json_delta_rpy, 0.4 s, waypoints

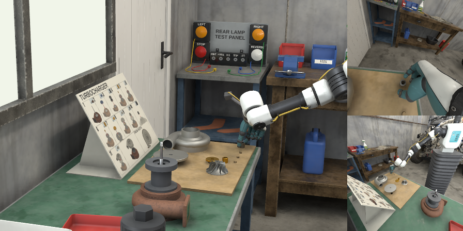R 215 -754 32, 22 -26 -94, -77 -63 0, 21, tips 15 21 125, 15 72 125, 7 43 74, -10 40 66, -22 39 59. Base. Camera 1022 1155 655, -26 -93 -25, -96 27 2

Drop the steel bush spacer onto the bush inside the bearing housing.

{"arm": {"position": {"x": -0.7, "y": 0.3, "z": 0.2}, "rotation": {"roll": 0.2, "pitch": -0.2, "yaw": 0.0}, "grip": 0.02, "thumb": {"thumb_x": 0.0, "thumb_y": 14.1, "thumb_z": 0.1}, "index": {"index_x": 0.5, "index_y": -13.6, "index_z": 0.1}, "middle": {"middle_x": 0.0, "middle_y": 0.3, "middle_z": -0.6}, "ring": {"ring_x": 0.0, "ring_y": 0.1, "ring_z": 0.1}, "little": {"little_x": 0.2, "little_y": -0.8, "little_z": -0.9}}, "base": {"forward": -0.4, "left": -0.2, "turn_left": 0.0}}
